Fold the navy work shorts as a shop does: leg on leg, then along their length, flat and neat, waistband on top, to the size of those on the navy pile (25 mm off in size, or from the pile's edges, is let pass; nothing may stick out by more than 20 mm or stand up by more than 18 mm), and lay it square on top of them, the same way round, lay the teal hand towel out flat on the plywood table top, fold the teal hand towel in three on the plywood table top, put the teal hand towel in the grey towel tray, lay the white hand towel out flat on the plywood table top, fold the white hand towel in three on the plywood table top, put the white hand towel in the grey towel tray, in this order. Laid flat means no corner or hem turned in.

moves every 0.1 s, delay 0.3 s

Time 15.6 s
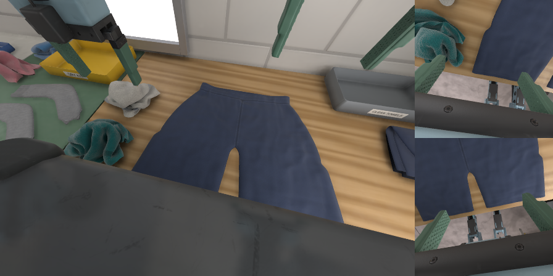C560 R542530299500600500597500477110e606494259 L453548315501600501597500477110e385491277 E513560

hold
E491498
E469493
E437485
E404477
E377471
E360467
E356466
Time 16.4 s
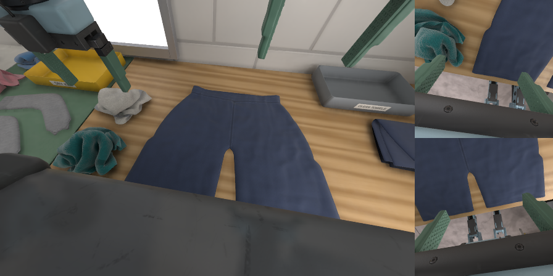C558 R535530303500600500599500487110e602495270 L444548309501600501599500487110e381491264 E507559

E364468
E385473
E416480
hold
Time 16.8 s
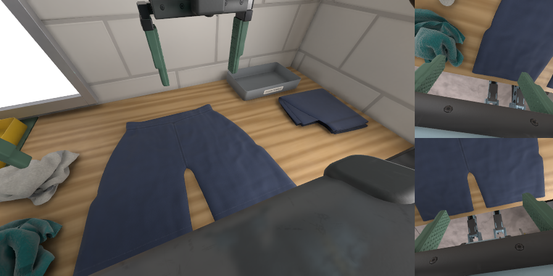C551 R493532307500600500591500541110e568497315 L413550265500600501591500542110e383494193 E475551

hold
hold
hold
hold
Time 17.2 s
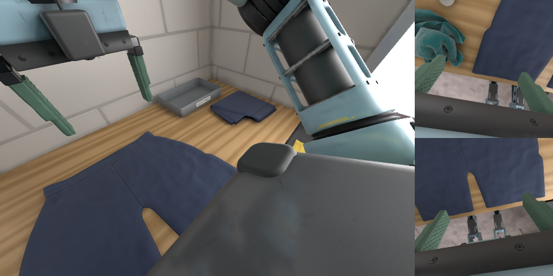C545 R463534296500600500566500575110e528499333 L407552224500600501566500575110e408496147 E451545

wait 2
B500500499
B499502491
B499505479
B498508466
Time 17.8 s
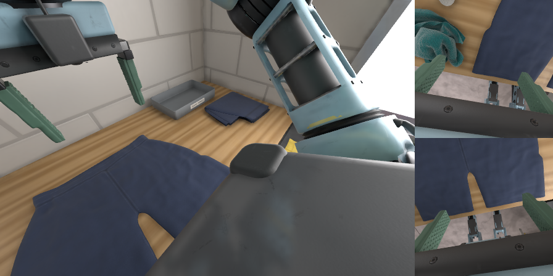C545 R462534295500600500565500576110e526499334 L407552222500600501564500576110e411496144 E450545

B497511454
B496514444
B496516436
B496517429
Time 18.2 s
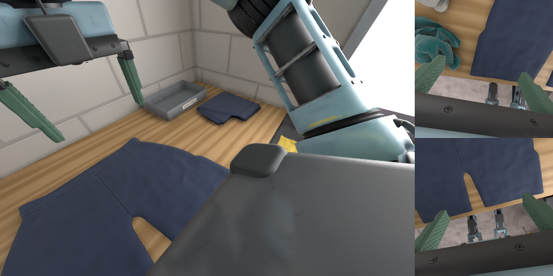C545 R462534295500600500565500576110e524499334 L408552222500600501565500576110e412496143 E450545

B496518424
B495518422
B495518423
B496518427
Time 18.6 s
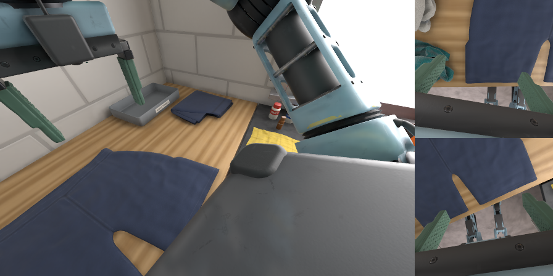C545 R462534295500600500565500576110e523499334 L407552222500600501564500576110e413496142 E450545

B496517432
B496515439
B497512449
B498509460
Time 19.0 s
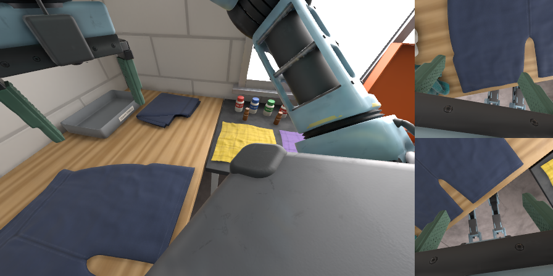C545 R462534295500600500565500576110e523499334 L407552222500600501564500576110e412496142 E450545

B498506472
B499503485
hold
hold
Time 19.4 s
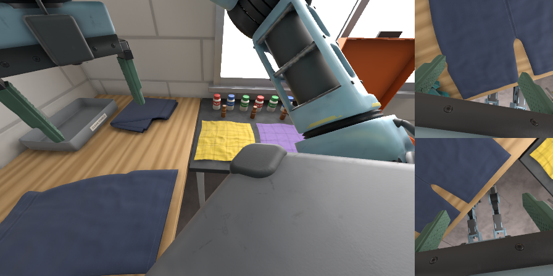C545 R462534295500600500565500576110e525499334 L408552222500600501564500576110e411496144 E450545

hold
hold
hold
R501509502500497499496
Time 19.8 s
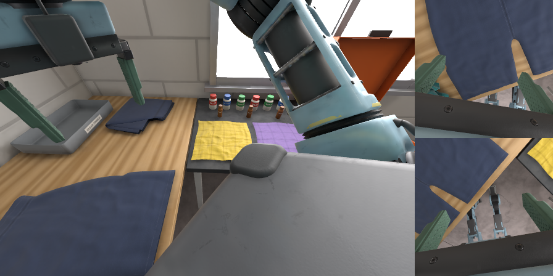C545 R462534295500600500565500576110e526499333 L408552222500600501564500576110e410496144 E450545

R502519506499494498488
R504529509498491496500
R505534511498489496493
R505538511498488495500e501520511
R505538511498488495493
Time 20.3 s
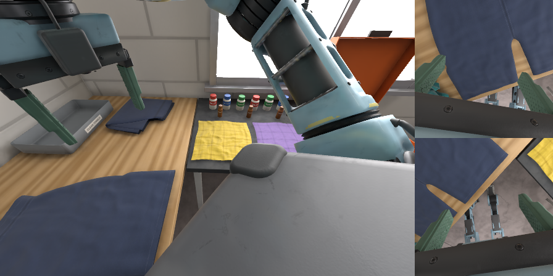C545 R462538296501600500561499579098e526502335 L407552222500600501564500576110e410496145 E450545

R505537511498488495500
R505537512498488496492
R505537512498488496500
R505537512499488495493e499518506
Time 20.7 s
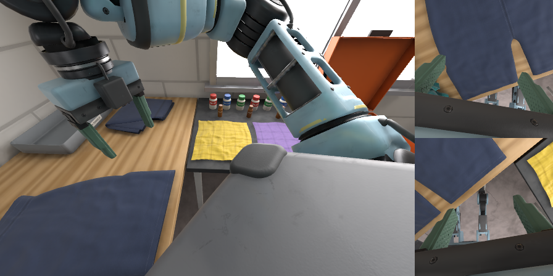C545 R464554300509600497547498588084e526510340 L408552222500600501564500576110e411496144 E450545

R505538511499488495500e499517505
R505537511498488496492e500518505
R505538512498488495500
R505536512498488495497
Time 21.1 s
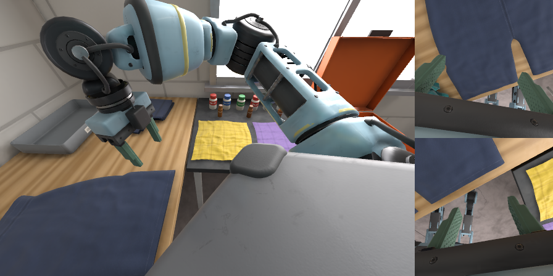C545 R467570305516599497529498596069e526520344 L408552222500600501564500576110e410496144 E450545

R504528509499490497500
R503520506499494498500
R501510503500497499500
R500503501
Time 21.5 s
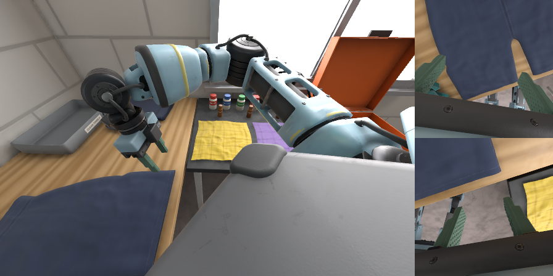C545 R468584310523597498514499599058e525529346 L407552222500600501564500576110e410496144 E450545

hold
R500499500500500500500
E501500
R500500500 E515502
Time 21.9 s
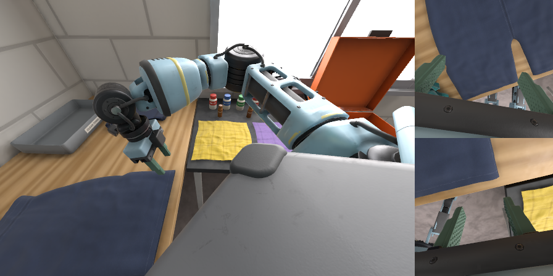C545 R470592312526597499505500600058e525532346 L408552222500600501564500576110e411496144 E450545

E542506
E576512
E608517
E631520
E644522
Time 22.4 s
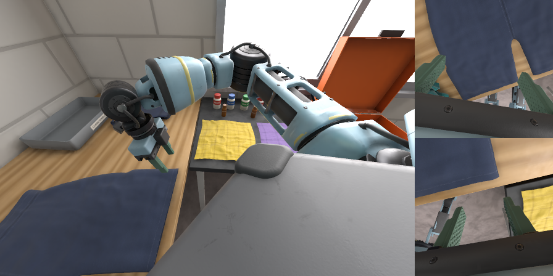C545 R474591314526597497511500599058e532532345 L407552228500600501569500573110e406496150 E453545

E644522
E633521
E609517
E576512
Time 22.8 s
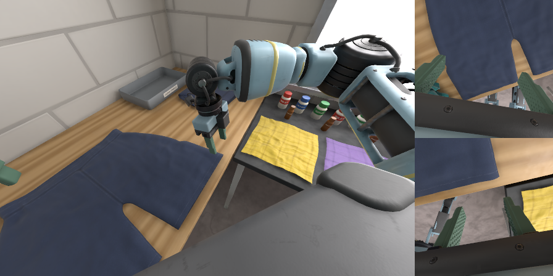C550 R518590318521597485558500582058e584530317 L418551275500600501595500530110e379494208 E482550

hold
hold
hold
hold
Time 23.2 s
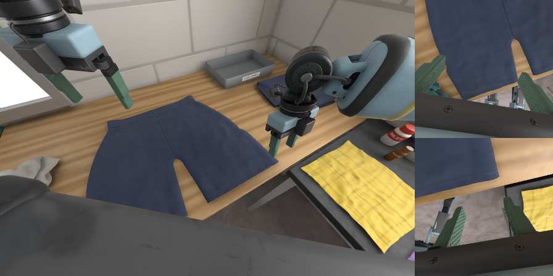C554 R559588300511597477590500543058e615529268 L450549312501600501598500480110e383493272 E511555

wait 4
L499500501
L497499502500499499500
L494498504501497498500
L491497506501496496500e491503492
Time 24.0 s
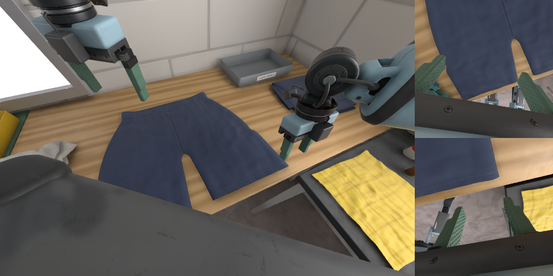C555 R563588297510597476593500537058e617529261 L455549315501600501597500474110e386492279 E515555

L488496508501496495500e489504490
L486496509501496495500e487507490
L483496511502495494500e485510489
L481496512502494493500e483512487
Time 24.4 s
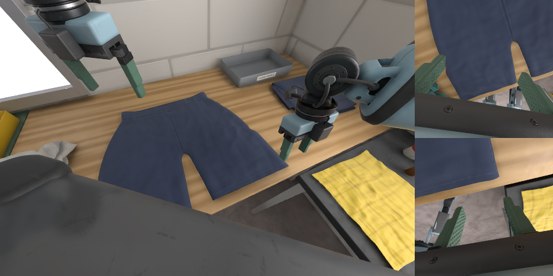C555 R563588297510597476593500537058e617529261 L453548317504600501597497477110e383494278 E515555

L479496512502493492500e482514486
L477498512502493490500e481517485
L476499513502493489500e480521485
L476501514502493488500e480525486
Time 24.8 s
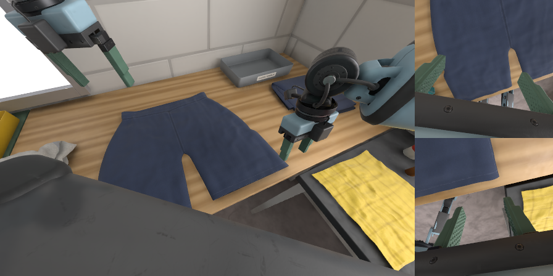C555 R563588297510597476593500537058e617529261 L446546321513599504598488485110e377498273 E515555

L476504514502494488500e481528487
L477507514501494487500e482531488
L479509514501494485500e484535490
L482512515502495485500e486539492
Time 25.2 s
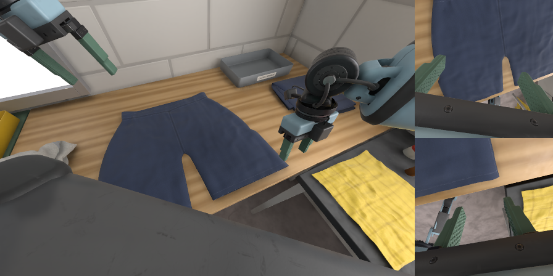C555 R563588297510597476593500537058e617529261 L435546327528596509596472494110e368507266 E515555

L486516516502496485500e490541497
L491520518501496485500e493544501
L496522520500496485500
L500525523499496486500
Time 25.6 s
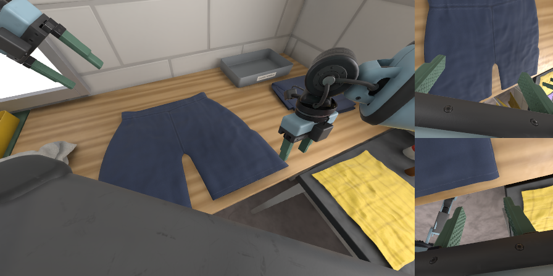C555 R563588297510597476593500537058e617529261 L426550333547587514588453501110e361522262 E515555

L505530526497496487500
L512531528496495488500e512539521
L520534530495495489500e517539525
L525536532493495492500e522535529
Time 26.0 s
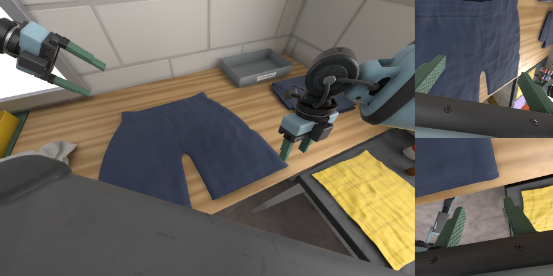C555 R563588297510597476593500537058e617529261 L424558340563576517577436505110e360542264 E515555

L533537532492496495500e527531533
L541535532491496497500e532526536
L548532530491497499500e536520537
L553529528492498502500e540513538
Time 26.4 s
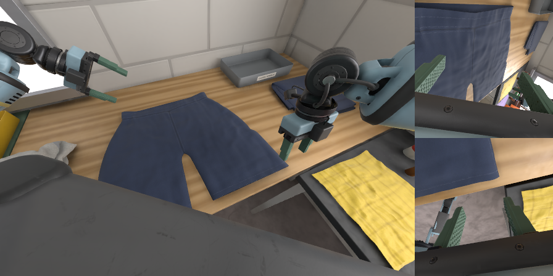C555 R563588297510597476593500537058e617529261 L431574354574565516563424517110e367559275 E515555

L557525525494500505500e542505537
L559521522495501507500e544498536
L557517518496501509500e545493534
L554514514498501512500e545489531
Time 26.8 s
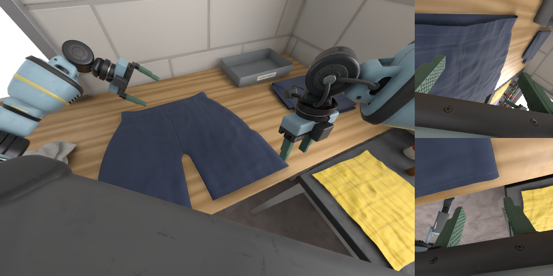C555 R563588297510597476593500537058e617528261 L451588367575565510561426529110e383568291 E515555

L549511511499501514500e544484527
L542509509500501515500e544482524
L534507508501501516500e541479519
L526506507501501517500e539477516
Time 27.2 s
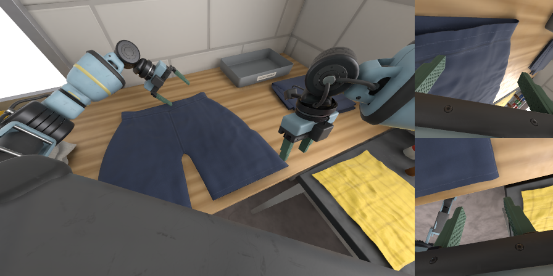C555 R563588297510597476593500537058e617528261 L476596375566575504570436532110e403565306 E515555

L520503508502500517500e537476513
L513501508503499517500e533478509
L508498508504498517500e529477506
L504495509504497516500e528479504
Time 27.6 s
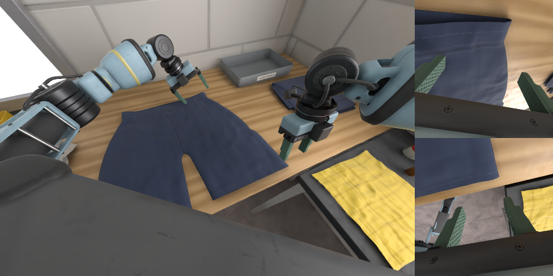C555 R563588297510597476593500537058e617529261 L491600379547588503584455530110e421556315 E515555

L500492510505497515500e525482503
L499490510505497514500e523482501
L497489509505497513500e520483500
L497487509505497511500e518484499
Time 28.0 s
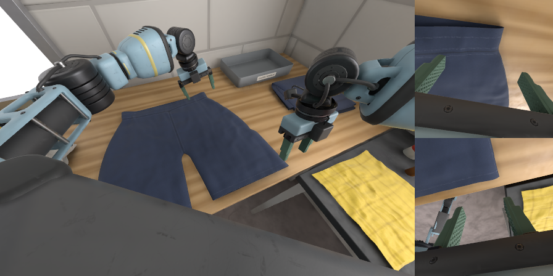C555 R563588297510597476593500537058e617529261 L496599382524597508592475531110e434547318 E515555

L497487509505497510500e517486498
L496488508505497509500e515488499
L497489506505498507500
L497490505504498505500
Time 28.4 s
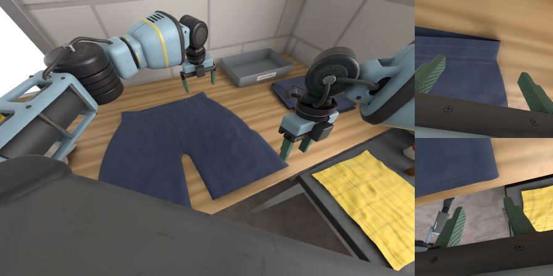C555 R563588297510597476593500537058e617528261 L495594386504599516594490534110e443540318 E515555

L498492504503498504500
L499495503
L500498501500500501500
hold
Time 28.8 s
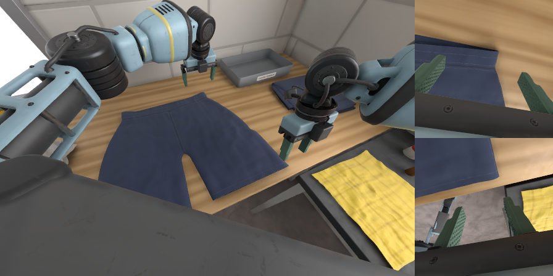C555 R563588297510597476593500537058e617529261 L493589389493597523593498537110e448536318 E515555

hold
R500501500 L500502500500500500490
R500507501 L500508500
R499516501 L500515500500500500474
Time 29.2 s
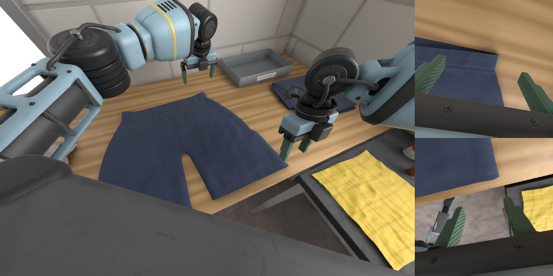C555 R563588297510597476593500537058e617529261 L493588390490597524593500537110e449535317 E515555

R499524502 L499523500
R498530503 L499528500501500500480
R498532503e495514506 L500532500
R498532503e497513504 L500531500500500500489
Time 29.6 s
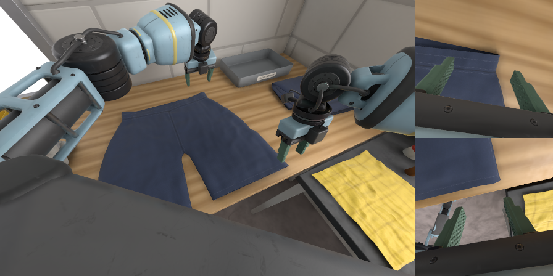C555 R562593297510597476593500538058e617530262 L493592390490597524593500538083e449537317 E515555

R499525502 L500524500e504509499
R499517501 L500516500
R499508500 L500507500
R500503500
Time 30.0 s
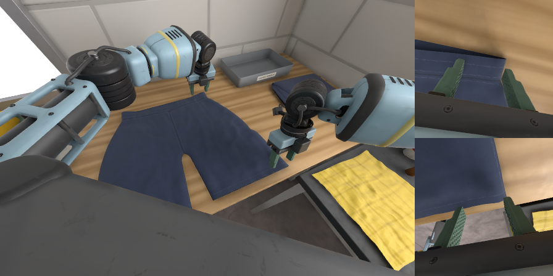C555 R562606298510597476593500538058e616536264 L493605390490597524593500538058e449543317 E515555

hold
hold
hold
R500501500 L500501501
R500503499 L500502501
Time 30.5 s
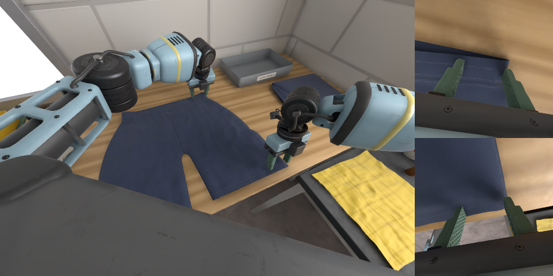C555 R561609299510597476593500538058e615539264 L493609390490597524593500538058e450545317 E515555

R500504499 L500503501
R501504499 L500503501
R501503499 L500504501
R500503499 L500504500
R500503499 L500503500
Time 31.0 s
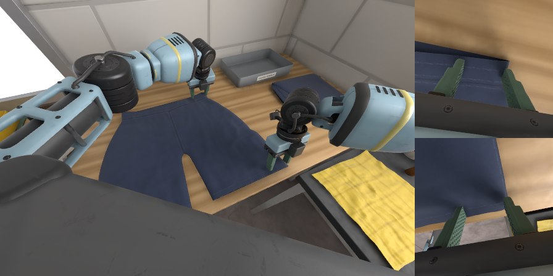C555 R561610298510597476593500538058e615539264 L493609390490597524593500538058e451545317 E515555

R500503499500500500494 L499503501500500500494
R499503499 L498504501
R498504499500500500494 L498503500500500500490
R498504498 L497503500
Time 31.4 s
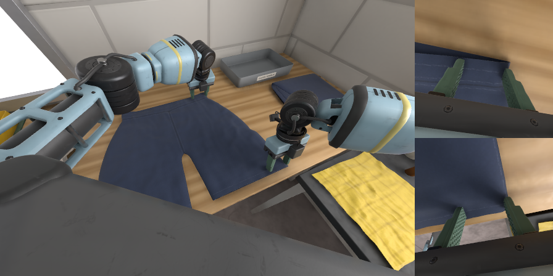C555 R562612298510597476593500538058e615540264 L492611390490597524593500538058e451546317 E515555

R498504498500500500495 L497503500500500500492
R498503498 L497503499
R498503499499500500494 L497503500500500500495
R497503498 L496503500
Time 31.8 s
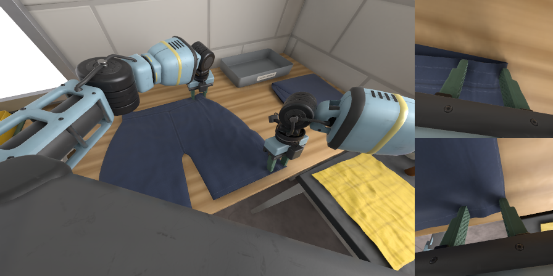C555 R561612298510597476593500537046e615541264 L492612391490597524593500538048e451547317 E515555

R497503498500500500494 L496504500500500500494
L496503499
R498503499499500500495 L496503499500500501494
R497503499 L495504500
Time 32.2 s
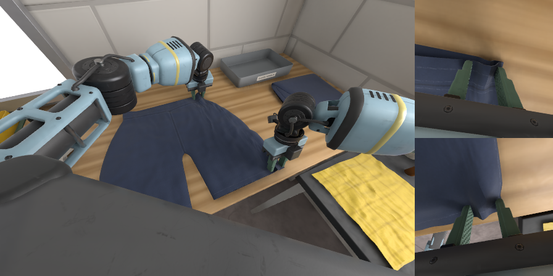C555 R560612297509597476593500537035e615541265 L491612390491597524593500538035e449547318 E515555

R497503498500499500494 L496504500500500500495
R497503498 L495504500
R498503498499500500494 L496504500500500500494
R498503498 L496503500
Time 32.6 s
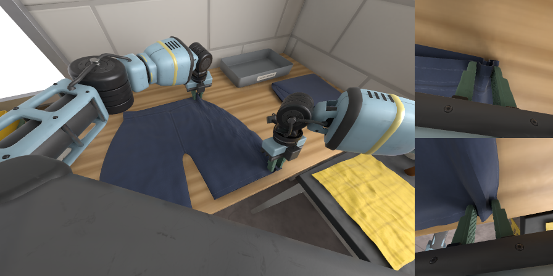C555 R559612297509597476593500537024e614541265 L490612390490596525593500537023e447546318 E515555

R497503499499500500493 L496504500500500501493
R495503498500500500493 L494504499500499501493
R495504498 L493504499500499500495
R497503498 L494504499499500500495
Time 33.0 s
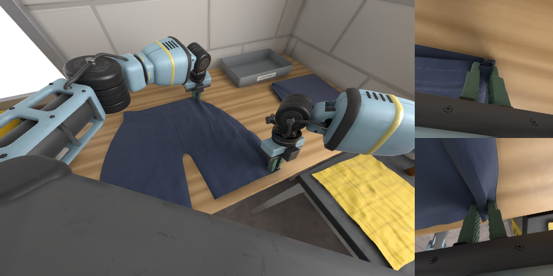C555 R558612297509597476593500537013e614541265 L489612390491596525593499537013e445546318 E515555

L496504500499500501495
hold
hold
hold
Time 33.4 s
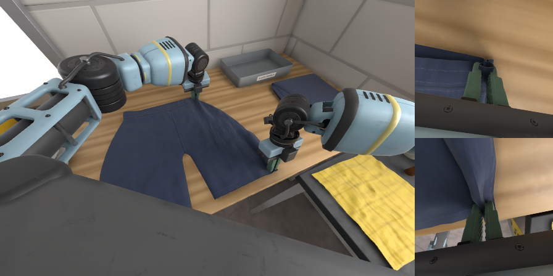C555 R556612296509597477593500537006e613541266 L487611389491597525593499537009e442546318 E515555

R499496499499499499500 L497500500501500499500
R498488499 L497496500502500498500
R497478499499500499500 L497491500502500497500
R497472499498500499500 L498486499503500496500
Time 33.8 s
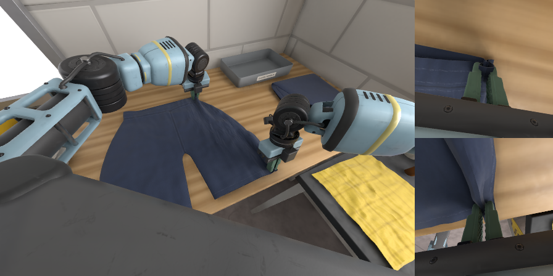C555 R556612296509597477593500537006e613541266 L487611389491597524593500537009e443546318 E515555

R496470498 L497484499504499495500
R494470498499500499500 L496484499504499494500
R493470496499500498500 L495484499504500495500
R491470496e493480503 L495484498504500495500
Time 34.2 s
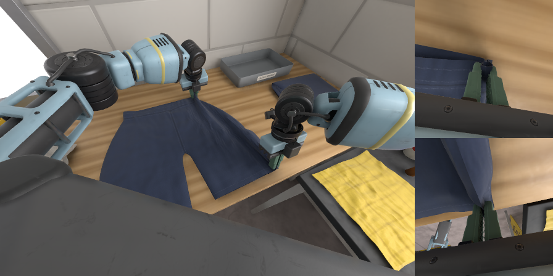C555 R555604295511596475593499538004e613537266 L486608388495596528593494537009e436544318 E515555

R489472495499500499500 L494485498504500495500
R488472495499500499500 L493485498504500495500
R487473494499500499500 L493486497503500495500
R486474494499500498500 L493487497503500494500
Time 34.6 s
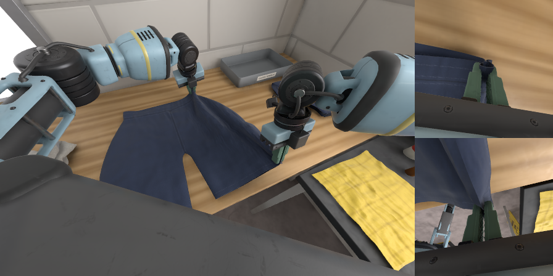C555 R552591294513596474593498538004e611530267 L485601388502594533592485537009e427541317 E515555

R485475494 L491487497504499494500e479492495
R483475493499500499500 L490487497504499495500e479494494
R481476492498500499500e483474503 L490487496504499495500e478496493
R480478492e481472502 L489489495503500495500
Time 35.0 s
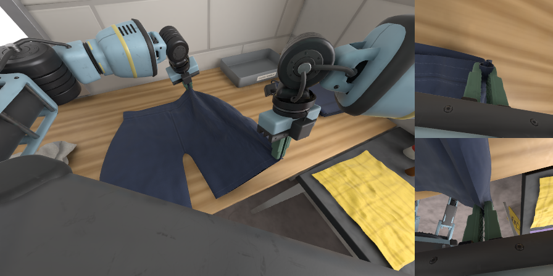C555 R547579292514595473593497538004e607524269 L482595386510592538590475536009e418540316 E515555

R479478492499500499500e482477502 L488489496503500495500
R479480491499500499500 L488490496503499495500
R479481491499500499500 L489490496504499495500
R477483491499500499500 L488491495504499495500
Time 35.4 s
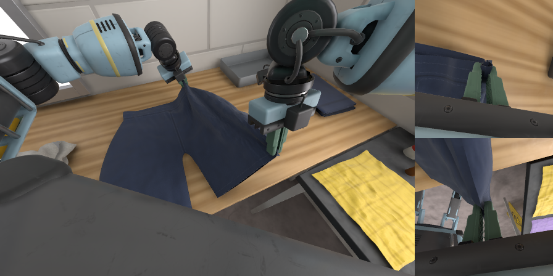C555 R539569289516595472592496538004e600514270 L477589385516588544587466535009e408537313 E515555

R476484490499500499500 L487491494504499495500
R475484489499500499500 L486492495504499495500
R475486489499500499500 L486493495503500495500
R474488489499500499500e475489503 L486494494503500495500
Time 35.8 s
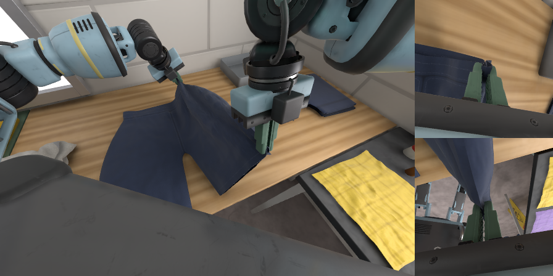C555 R530561285517594471592495538004e592509272 L472585383522584549584458534008e399537309 E515555

R473490489499500499500e475489502 L486495494503499494500
R473492489 L485497494504499494500
R473493489499500499500 L485497495504499495500
R473494489499500498500 L486497495503499495500
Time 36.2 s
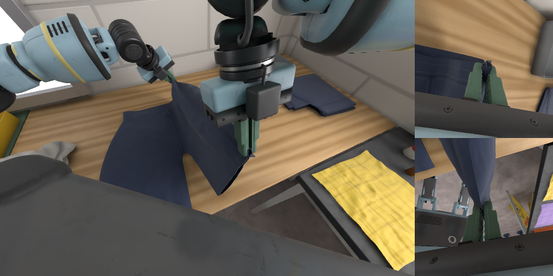C555 R520556281519593470592494538004e582504274 L467582381528581552581451533008e390538303 E515555

R472495489 L485497494503499495500
R473496489499500499500 L485498494503499495500
R478497490e479495499 L488499495503499496500
R485499493 L492499497502500497500
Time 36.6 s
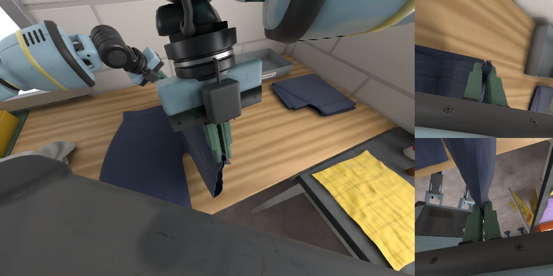C555 R507552276521593469592492538004e571501275 L460580378534574558575442531008e382539297 E515555

R493500497
R498500499 L499500500
hold
hold
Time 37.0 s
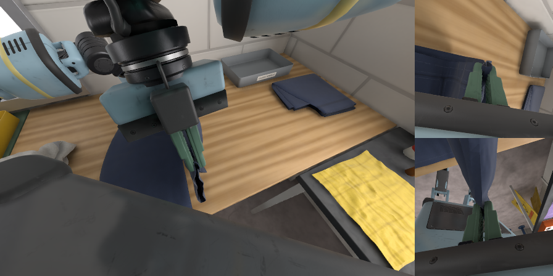C555 R498551272522592468592491538004e562500275 L455579376538570561571436529008e377541291 E515555

hold
hold
hold
hold
